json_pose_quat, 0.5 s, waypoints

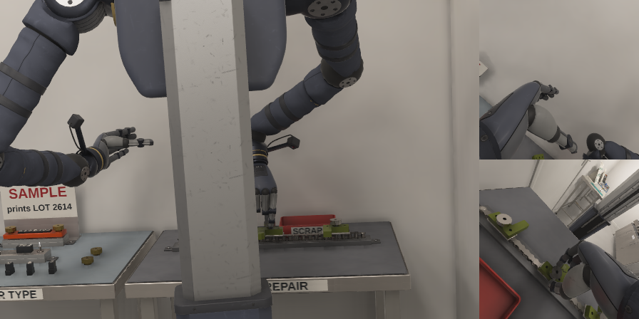R 414 -131 62, 0 0 -100, -100 -8 0, 18, tips 16 24 124, 15 70 125, 7 45 62, -10 43 56, -22 42 51. L 457 159 277, 39 -92 6, -91 -40 -11, 96, tips 15 12 123, 21 -106 124, 4 -106 125, -13 -107 122, -28 -104 102. Camera -1419 22 527, 98 -5 -17, -6 -100 -6
{"right": {"position": [0.414, -0.131, 0.062], "rotation": [0.001, -0.733, 0.680, 0.001], "gripper": 0.018, "thumb": [0.016, 0.024, 0.124], "index": [0.015, 0.070, 0.125], "middle": [0.007, 0.045, 0.062], "ring": [-0.010, 0.043, 0.056], "little": [-0.022, 0.042, 0.051]}, "left": {"position": [0.457, 0.159, 0.277], "rotation": [0.365, 0.551, -0.410, 0.629], "gripper": 0.096, "thumb": [0.015, 0.012, 0.123], "index": [0.021, -0.106, 0.124], "middle": [0.004, -0.106, 0.125], "ring": [-0.013, -0.107, 0.122], "little": [-0.028, -0.104, 0.102]}}

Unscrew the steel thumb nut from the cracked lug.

{"right": {"position": [0.414, -0.133, 0.062], "rotation": [0.002, -0.336, 0.942, 0.000], "thumb": [0.015, 0.023, 0.124], "middle": [0.006, 0.044, 0.073], "ring": [-0.010, 0.040, 0.065], "little": [-0.021, 0.040, 0.057]}, "left": {"position": [0.457, 0.158, 0.278]}}
